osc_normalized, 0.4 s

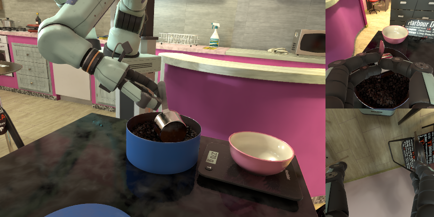R 659 62 977, 0 0 -100, 0 100 0, 152, tips 0 -92 177, 15 90 178, -15 90 178. L 350 697 894, -61 62 -50, 71 70 0, 0, tips 0 11 156, 15 -9 158, -15 -7 158. Camera 760 1061 1074, -71 -62 -33, -67 74 6

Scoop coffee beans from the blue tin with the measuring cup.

[0.000, -0.001, 0.000, 0.000, 0.000, 0.000, -1.00, 0.000, 0.000, 0.000, 0.000, 0.000, 0.000, 0.000, 0.000, 0.000, -0.129, 0.129, 0.190, -0.143, -0.141, -0.002, 1.00, 0.000, -0.022, -0.005, 0.000, 0.024, -0.008, 0.000, 0.022, -0.006]
